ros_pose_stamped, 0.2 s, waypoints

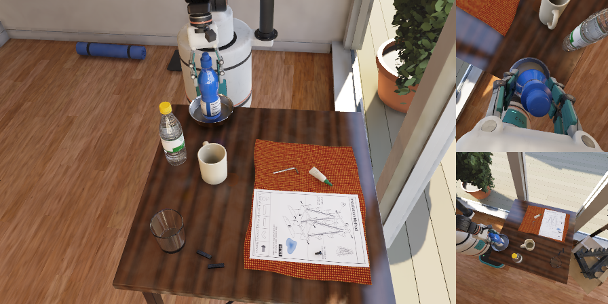R 357 52 165, 28 8 -96, 29 -96 0, 63. Camera 1258 295 853, -65 -14 -75, -16 99 -5
pose: {position: {x: 0.3573, y: 0.0525, z: 0.1646}, orientation: {x: -0.978, y: -0.145, z: -0.146, w: 0.021}}
gripper: {position: 0.0632}

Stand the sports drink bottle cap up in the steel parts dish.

pose: {position: {x: 0.3572, y: 0.0526, z: 0.1646}, orientation: {x: -0.978, y: -0.146, z: -0.146, w: 0.021}}
gripper: {position: 0.0571}
